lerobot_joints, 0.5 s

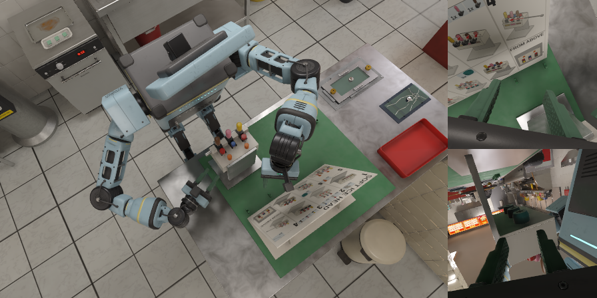R joints 65 51 -53 105 -30 66 -86, 388 -104 141, -35 94 0, -94 -35 0, 40. L joints 132 17 -87 74 100 -88 19, 584 44 272, 21 -17 -96, -64 -77 0, 60. Torso joints 438. Base. Camera 709 -186 1180, -34 16 -93, 56 83 -6
{"right_j1.pos": 65.1, "right_j2.pos": 50.8, "right_j3.pos": -53.5, "right_j4.pos": 105.4, "right_j5.pos": -29.7, "right_j6.pos": 66.2, "right_j7.pos": -86.1, "right_grip.pos": 37, "left_j1.pos": 131.6, "left_j2.pos": 17.2, "left_j3.pos": -87.4, "left_j4.pos": 74.5, "left_j5.pos": 100.0, "left_j6.pos": -87.6, "left_j7.pos": 19.2, "left_grip.pos": 55, "t1.pos": 438.5, "forward.pos": 0.0, "left.pos": 0.0, "turn_left.pos": 0.0}

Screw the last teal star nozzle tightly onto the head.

{"right_j1.pos": 65.4, "right_j2.pos": 51.8, "right_j3.pos": -52.3, "right_j4.pos": 104.1, "right_j5.pos": -28.5, "right_j6.pos": 68.5, "right_j7.pos": -86.1, "right_grip.pos": 37, "left_j1.pos": 131.6, "left_j2.pos": 17.1, "left_j3.pos": -87.5, "left_j4.pos": 74.4, "left_j5.pos": 100.0, "left_j6.pos": -87.6, "left_j7.pos": 19.2, "left_grip.pos": 55, "t1.pos": 438.4, "forward.pos": -0.2, "left.pos": 0.0, "turn_left.pos": 0.0}
